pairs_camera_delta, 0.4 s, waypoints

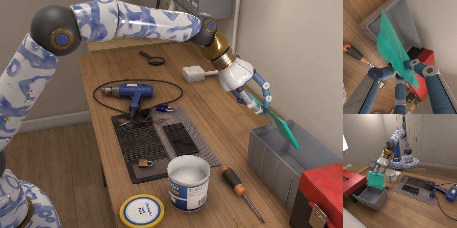R 226 -15 891, 62 73 30, 56 -13 -82, 0, tips 0 -4 147, 11 8 147, -5 4 148. Camera 700, 0 -85 -53

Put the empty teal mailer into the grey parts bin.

position x=+46 y=+23 z=-8 rotation rx=-2.1 ry=-1.8 rz=+1.8 grip=+32 thumb thumb_x=+0 thumb_y=+26 thumb_z=-18 index index_x=-30 index_y=-19 index_z=-24 middle middle_x=+30 middle_y=-18 middle_z=-27
